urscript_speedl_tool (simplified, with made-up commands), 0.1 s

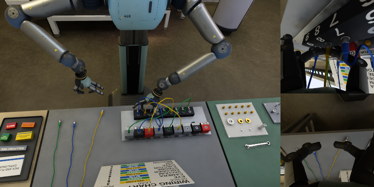R -300 932 624, 1 100 -10, 99 0 11, 27, tips 0 -23 129, 23 103 129, 0 22 130, -23 103 129. L 81 994 522, -42 80 -44, 75 3 -66, 7, tips 0 14 129, 23 -86 142, 0 -10 131, -23 -78 145. Base. Camera 1049, 4 83 56, 100 -5 0

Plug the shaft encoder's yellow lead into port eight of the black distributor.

right: speedl(in_tool([0.000, 0.000, 0.000, 0.00, 0.00, 0.00]), a=5)
right: rq_move(201)
right: set_thumb([0.000, 0.000, 0.000])
right: set_index([0.000, 0.000, 0.000])
right: set_middle([0.000, 0.000, 0.000])
right: set_ring([0.000, 0.000, 0.000])
left: speedl(in_tool([-0.025, 0.004, -0.019, 0.00, 0.00, 0.00]), a=5)
left: rq_move(255)
left: set_thumb([0.000, 0.000, 0.000])
left: set_index([0.000, 0.000, 0.000])
left: set_middle([0.000, 0.000, 0.000])
left: set_ring([0.000, 0.000, 0.000])
set_base([0.000, 0.000, 0.00])
